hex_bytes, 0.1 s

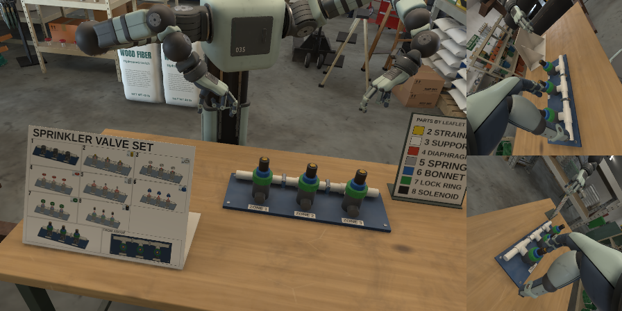R -29 445 828, -1 100 1, 100 1 -3, 75, tips 13 -5 104, 20 83 105, 5 83 105, -8 33 55. L 436 438 883, 0 100 -1, 92 1 39, 75, tips 12 4 105, 20 -83 106, 5 -83 105, -9 -34 55. Base. Camera 707, 3 58 81, 100 -4 0

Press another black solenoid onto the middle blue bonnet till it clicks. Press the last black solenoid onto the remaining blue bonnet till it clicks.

done
